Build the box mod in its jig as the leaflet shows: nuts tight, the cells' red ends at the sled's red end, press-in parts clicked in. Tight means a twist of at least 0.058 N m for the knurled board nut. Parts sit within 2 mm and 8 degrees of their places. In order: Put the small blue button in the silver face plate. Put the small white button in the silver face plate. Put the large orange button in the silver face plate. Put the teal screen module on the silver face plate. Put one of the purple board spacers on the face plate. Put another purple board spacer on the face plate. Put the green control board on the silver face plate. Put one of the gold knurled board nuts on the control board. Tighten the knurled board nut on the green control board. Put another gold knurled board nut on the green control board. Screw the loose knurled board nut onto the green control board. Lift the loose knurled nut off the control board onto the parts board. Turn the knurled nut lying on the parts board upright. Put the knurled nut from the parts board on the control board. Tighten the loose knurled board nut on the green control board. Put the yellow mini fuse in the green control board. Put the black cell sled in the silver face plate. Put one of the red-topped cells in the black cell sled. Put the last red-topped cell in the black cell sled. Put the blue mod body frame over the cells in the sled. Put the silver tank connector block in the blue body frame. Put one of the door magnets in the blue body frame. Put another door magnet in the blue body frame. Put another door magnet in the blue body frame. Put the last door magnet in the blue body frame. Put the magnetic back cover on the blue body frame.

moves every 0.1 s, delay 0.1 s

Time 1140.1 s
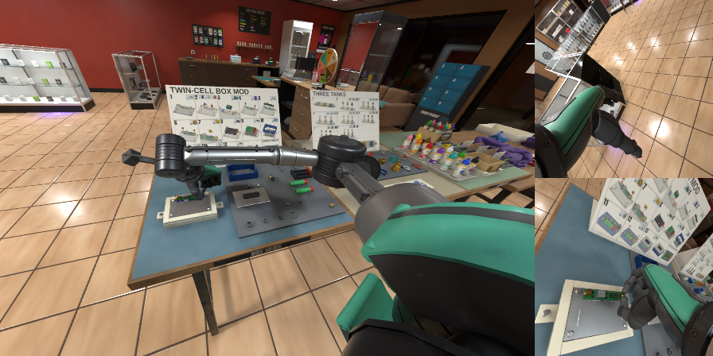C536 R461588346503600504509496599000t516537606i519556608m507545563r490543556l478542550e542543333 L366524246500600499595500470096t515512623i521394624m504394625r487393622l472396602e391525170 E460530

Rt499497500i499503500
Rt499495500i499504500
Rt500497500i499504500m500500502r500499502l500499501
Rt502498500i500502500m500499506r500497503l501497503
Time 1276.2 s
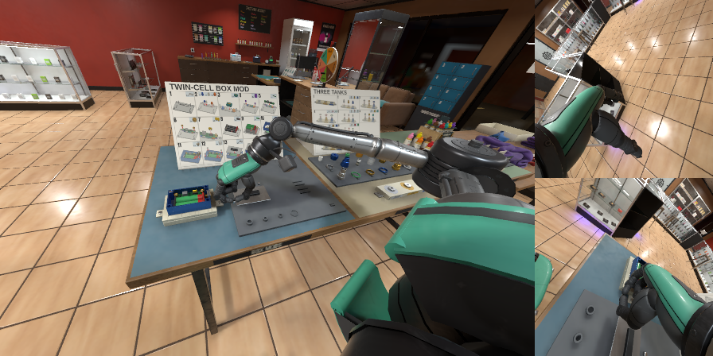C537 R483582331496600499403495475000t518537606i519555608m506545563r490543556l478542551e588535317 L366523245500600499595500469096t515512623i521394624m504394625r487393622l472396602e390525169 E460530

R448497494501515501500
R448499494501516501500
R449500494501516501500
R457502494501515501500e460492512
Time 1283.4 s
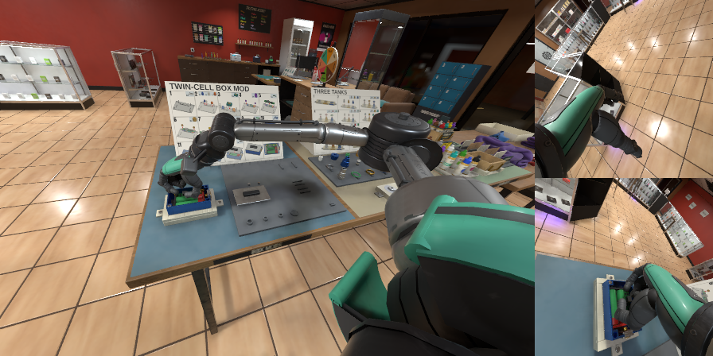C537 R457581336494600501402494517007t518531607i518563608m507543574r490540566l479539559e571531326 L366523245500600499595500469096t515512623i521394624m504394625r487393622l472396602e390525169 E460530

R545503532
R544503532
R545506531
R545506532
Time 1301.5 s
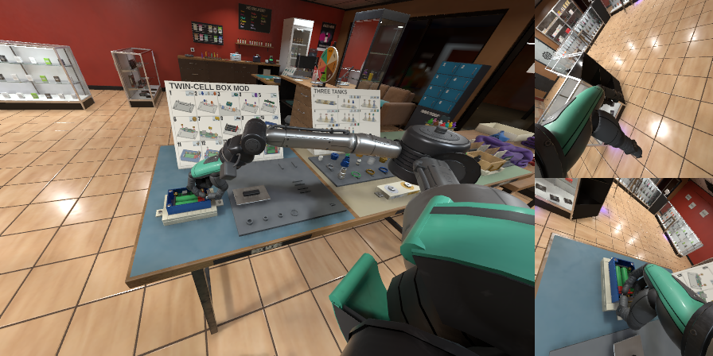C537 R468583334494600501402494517000t518536605i519554608m506545562r490543556l478541551e579533322 L366523245500600499595500469096t515512623i521394624m504394625r487393622l472396602e390525169 E460530

R500502500
R500502500
R500502500
R500502500
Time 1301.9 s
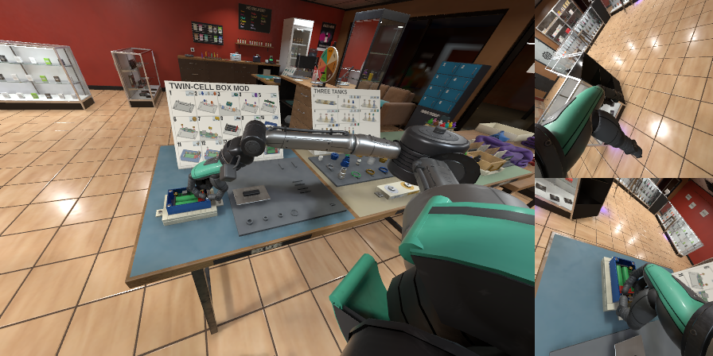C537 R468584334494600501402494517000t517536605i520554608m506545562r490543556l478541551e579534322 L366523245500600499595500469096t515512623i521394624m504394625r487393622l472396602e390525169 E460530

R500503499
R500500500
Rt502505499
hold
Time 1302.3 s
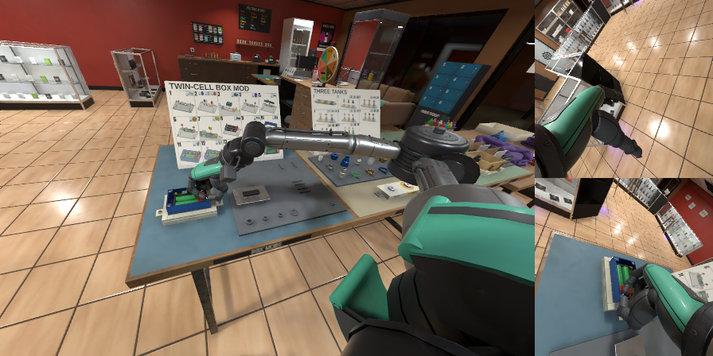C537 R468584334494600501402494517000t517536605i520554608m506545562r490543556l478541551e579534322 L366523245500600499595500469096t515512623i521394624m504394625r487393622l472396602e390525169 E460530

hold
hold
hold
Ri500495497
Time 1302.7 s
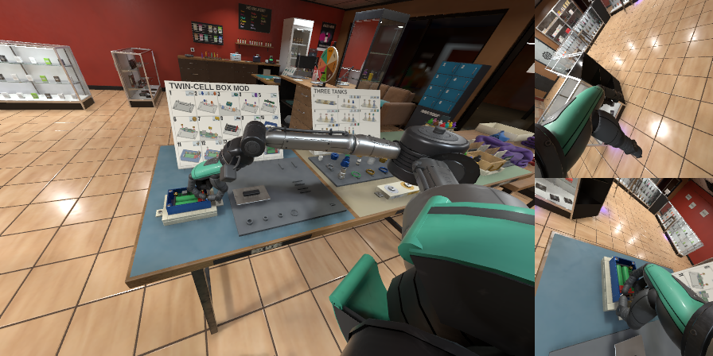C537 R468584334494600501402494517000t518536606i520554608m506545562r490543556l478541551e579534322 L366523245500600499595500469096t515512623i521394624m504394625r487393622l472396602e390525169 E460530

R500499499t500502499i500498499
Rt500499500i500501500
hold
Rt500497500i500503500
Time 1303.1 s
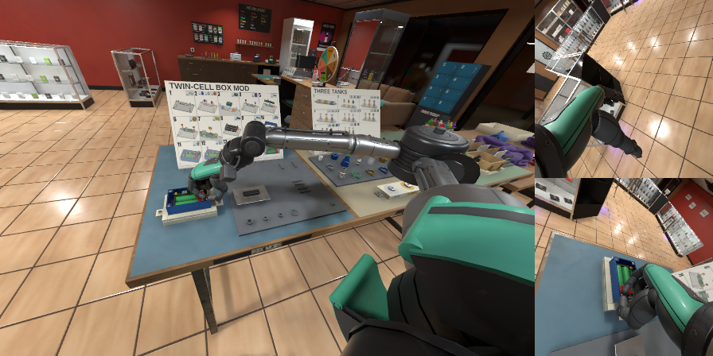C537 R468584334494600501402494517000t518536606i519554608m506545562r490543556l478541551e579534322 L366523245500600499595500469096t515512623i521394624m504394625r487393622l472396602e390525169 E460530

Rt500496500i500506500m500499504r500499502l500499502
Rt500498500i499506500m500499506r500498506l500498505
Rr500499504l500499504
Ri499501500m500500506r500497504
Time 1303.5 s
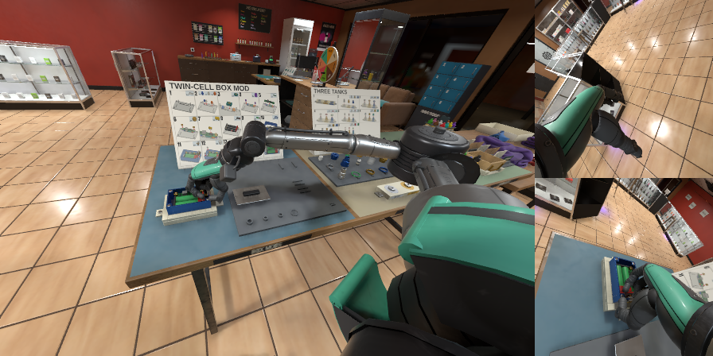C537 R468584334494600501402494517005t518533606i519560608m506544566r490542558l478540553e579534322 L366523245500600499595500469096t515512623i521394624m504394625r487393622l472396602e390525169 E460530

Rm500500506r500498504l501500502
Rm500499505
hold
Rr500500502l500500502
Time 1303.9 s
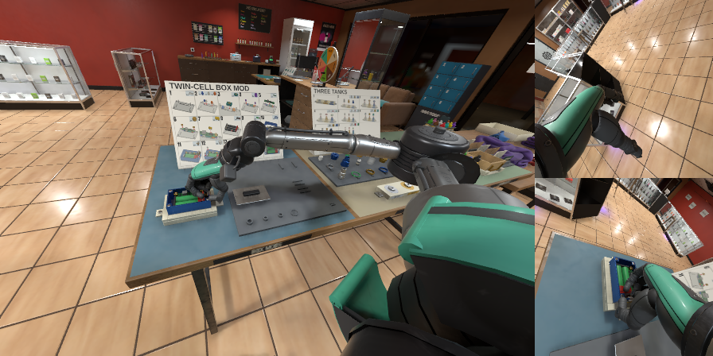C537 R468584334494600501402494517005t518533606i518561608m506544573r490539564l479540557e579534322 L366523245500600499595500469096t515512623i521394624m504394625r487393622l472396602e390525169 E460530

Rm500500501
R500498500r500501501l500500502
R500495500r500501501
R495496500
R490499499
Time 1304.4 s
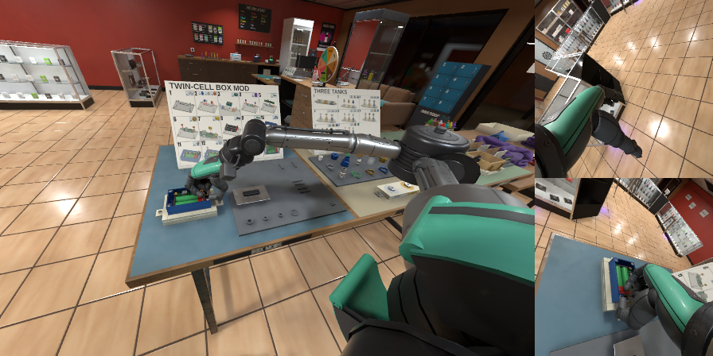C537 R467583334494600501402494517004t518533606i518561608m506543574r490540566l478540559e578533323 L366523245500600499595500469096t515512623i521394624m504394625r487393622l472396602e390525169 E460530

R491502499
R496503500
R500505501
R501505500
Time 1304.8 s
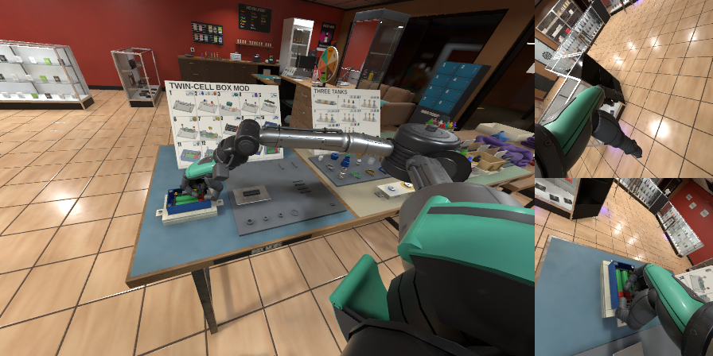C537 R465584334494600501402494517004t518533606i518561608m506543574r490540566l478540559e576533324 L366523245500600499595500469096t515512623i521394624m504394625r487393622l472396602e390525169 E460530

R501504500
Rt499500501
hold
Rt499499502
R500502500
R500500500
R501497501500501499500t500496502i500502500
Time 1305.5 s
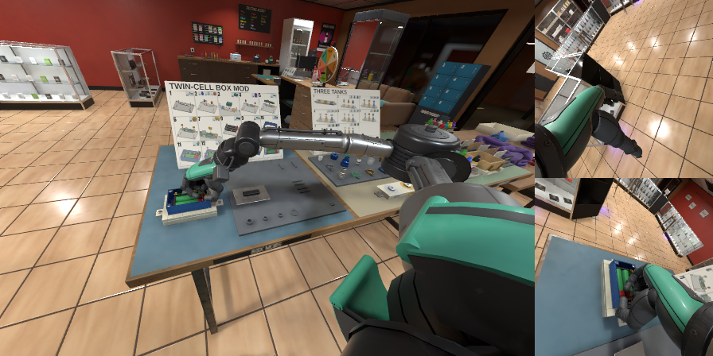C537 R465584334494600501402494517003t517534606i518561608m506543574r490540566l478540559e576534324 L366523245500600499595500469096t515512623i521394624m504394625r487393622l472396602e390525169 E460530

R507495504500506500500t500491504i499506500
R514493508500513500500t500491502i499505500
R524495512500522500500t500496499
R532498516500529500500t500501498
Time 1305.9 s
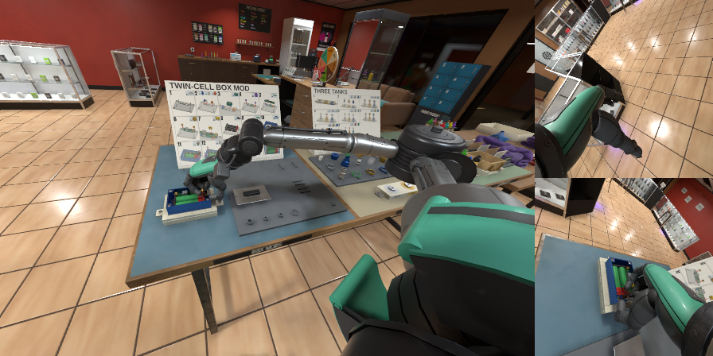C537 R468583335495600501404494526013t517527609i517566608m506543574r490540566l478540559e579533322 L366523245500600499595500469096t515512623i521394624m504394625r487393622l472396602e390525169 E460530

R535502517500532500500t500502498
R535504518500532500500
R535506518500532500500
R535508518500532499500
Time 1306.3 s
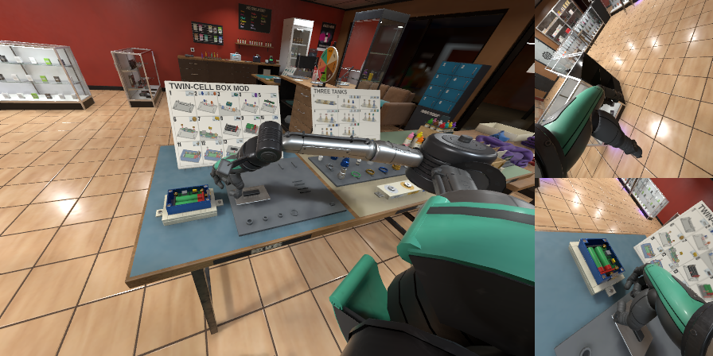C537 R481583342495600503423494564013t517527607i517566608m506543574r490540566l478540559e588535317 L366523245500600499595500469096t515512623i521394624m504394625r487393622l472396602e390525169 E460530

R532510516500529499500
R527510514500524499500
R520510510500518499500
R513509507500512499500
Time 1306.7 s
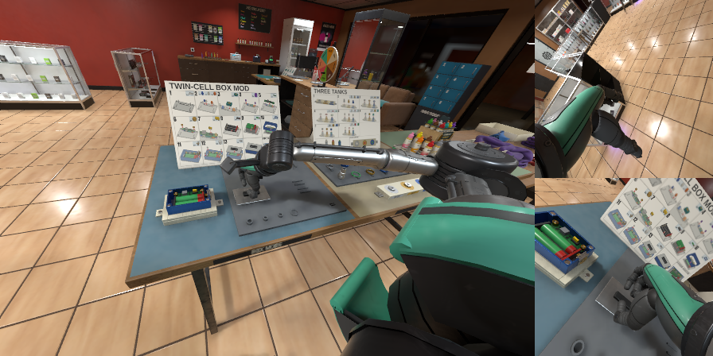C537 R495587349497600504456495589013t517527606i517566608m506543574r490540566l478540559e593536313 L366523245500600499595500469096t515512623i521394624m504394625r487393622l472396602e390525169 E460530

R506506503500506500500
hold
hold
hold
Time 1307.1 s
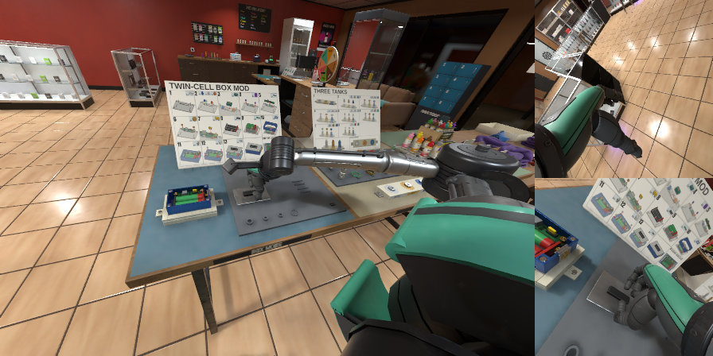C537 R498589351497600505466495594013t517527606i517566608m506543574r490540566l478540559e593537313 L366523245500600499595500469096t515512623i521394624m504394625r487393622l472396602e390525169 E460530

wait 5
R498505502
R496509503t500502500i500498500
R497511502t500502499i500497498m500500499r500500499
R498509501t500501500i500498500m500501500r499500500
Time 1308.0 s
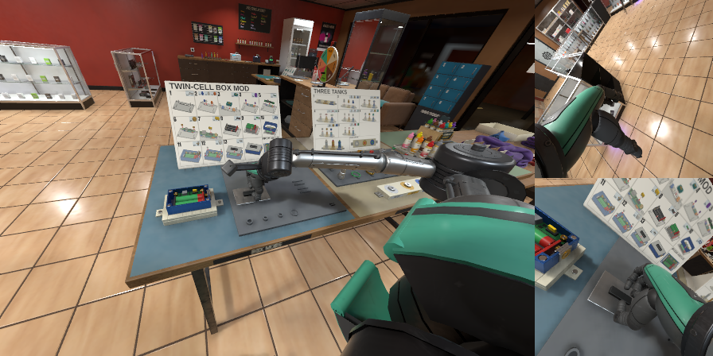C537 R497592352498600504466495594012t517528606i517566608m506543574r490540566l478540559e592537314 L366523245500600499595500469096t515512623i521394624m504394625r487393622l472396602e390525169 E460530

R500505500t500502499i500497499r500500499
Rt501505499i501494498m500500497r500500497l500500498
Rt502509498i502491496
Rt502510498i502491496m500500497r500500497l501500497
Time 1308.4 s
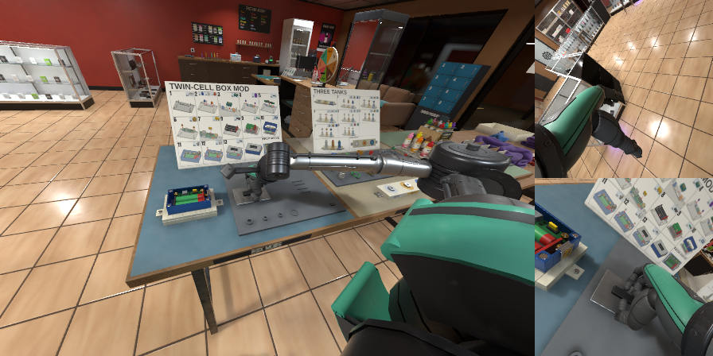C537 R497593352497600505466495594008t517530604i518562607m506544573r490540565l478540559e591537314 L366523245500600499595500469096t515512623i521394624m504394625r487393622l472396602e390525170 E460530

R500503501i501492497m500500497r500500497
Rt501509498m500500497l501501498
Rm500500497r500500497l501501498
Ri502491496m500500497l500500498
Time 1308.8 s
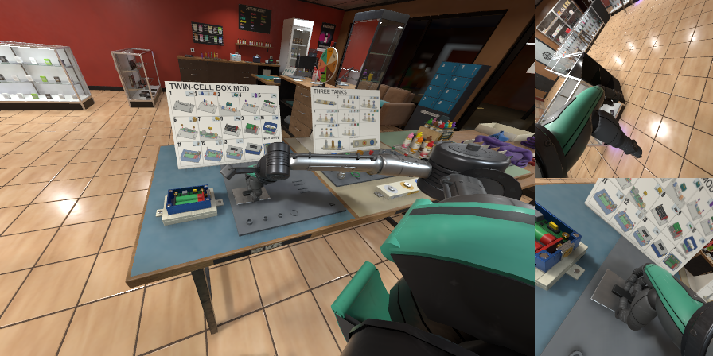C537 R497593352497600505466495594004t517533604i518561607m507544569r490540561l479540556e591537314 L366523245500600499595500469096t515512623i521394624m504394625r487393622l472396602e390525170 E460530

Rm500500497r500501497l500500498
R500502501
R500498501m500500497r500501498l500501498
R500495501
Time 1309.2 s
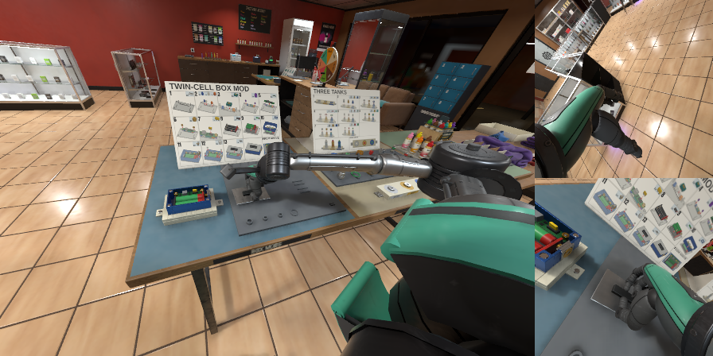C537 R497593352497600505466495594004t517533605i519561607m507544565r490541558l479540553e591537314 L366523245500600499595500469096t515512623i521394624m504394625r487393622l472396602e390525170 E460530

R500493501t501509496i501489495m500501498r500501498l500501498
R497489499
R491483496t501510495r499501499
R479478492e482492514
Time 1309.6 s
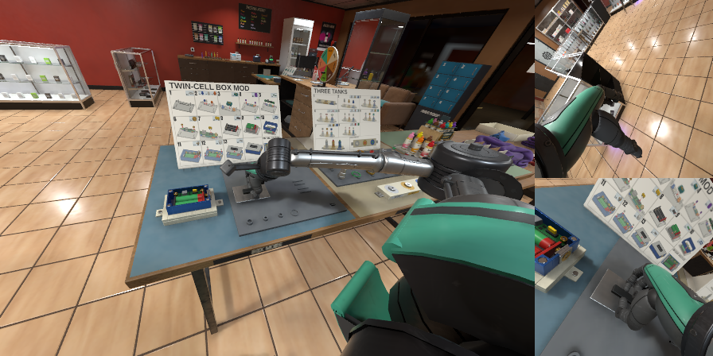C537 R496589352497600504466495594004t517533606i518560608m507545563r490542556l478542551e591536315 L366523245500600499595500469096t515512623i521394624m504394625r487393622l472396602e390525169 E460530

R466476488e469488521
R458478485
R454482483
R453486482
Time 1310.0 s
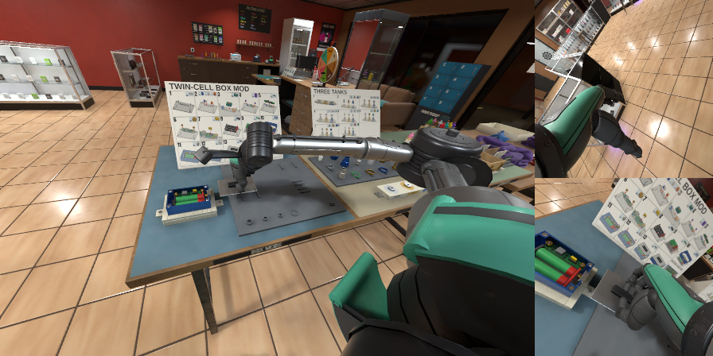C537 R482581346498600504466495594004t517533606i518560608m507545563r490542556l478542551e575532324 L366523245500600499595500469096t515512623i521394624m504394625r487393622l472396602e390525169 E460530

R452489482
R455494483e451492513
R461500485e456492508
R471504489
